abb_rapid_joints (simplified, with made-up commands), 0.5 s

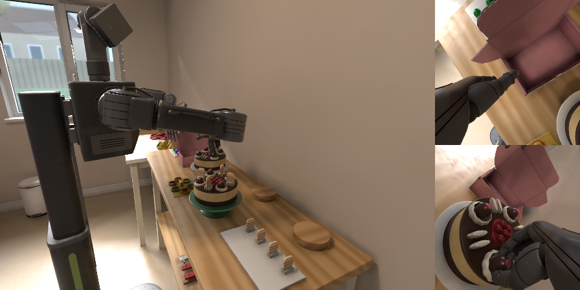R joints 78 23 -93 96 60 -48 10, 531 44 144, 19 -8 -98, 39 92 0, 20, tips 13 21 105, 20 54 106, 5 53 105, -9 35 49, -18 34 44. L joints 111 72 -118 107 101 -76 117, 454 306 211, -6 -71 -71, -7 -70 71, 11, tips 58 -74 73, 25 -94 100, 5 -101 106, -16 -95 100, -35 -81 87. Torso joints 812. Base. Camera -48 -823 486, 55 79 -27, 82 -57 0
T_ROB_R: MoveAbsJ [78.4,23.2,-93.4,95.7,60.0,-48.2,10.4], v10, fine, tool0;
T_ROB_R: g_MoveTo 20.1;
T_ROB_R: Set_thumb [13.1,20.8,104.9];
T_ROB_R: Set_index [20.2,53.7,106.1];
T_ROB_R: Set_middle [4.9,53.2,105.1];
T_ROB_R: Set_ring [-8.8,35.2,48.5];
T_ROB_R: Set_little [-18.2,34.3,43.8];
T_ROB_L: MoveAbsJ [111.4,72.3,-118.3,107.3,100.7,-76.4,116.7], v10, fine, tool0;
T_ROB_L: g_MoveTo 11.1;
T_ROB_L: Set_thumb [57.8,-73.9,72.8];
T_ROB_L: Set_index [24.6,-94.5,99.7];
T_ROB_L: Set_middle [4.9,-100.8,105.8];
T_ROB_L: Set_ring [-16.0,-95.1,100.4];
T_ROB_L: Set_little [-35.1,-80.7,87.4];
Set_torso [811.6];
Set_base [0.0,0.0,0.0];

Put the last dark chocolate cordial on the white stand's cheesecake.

T_ROB_R: MoveAbsJ [79.1,23.1,-93.0,95.8,60.8,-48.8,10.2], v10, fine, tool0;
T_ROB_R: g_MoveTo 24.6;
T_ROB_R: Set_thumb [12.9,18.4,105.0];
T_ROB_R: Set_index [20.5,56.5,106.4];
T_ROB_R: Set_middle [4.9,55.3,105.0];
T_ROB_R: Set_ring [-9.0,35.3,48.4];
T_ROB_R: Set_little [-17.9,34.3,43.6];
T_ROB_L: g_MoveTo 10.8;
T_ROB_L: Set_thumb [58.0,-74.1,72.9];
T_ROB_L: Set_index [25.0,-93.9,100.4];
T_ROB_L: Set_middle [4.9,-100.4,105.9];
T_ROB_L: Set_ring [-15.6,-94.3,101.3];
T_ROB_L: Set_little [-35.1,-80.7,87.5];
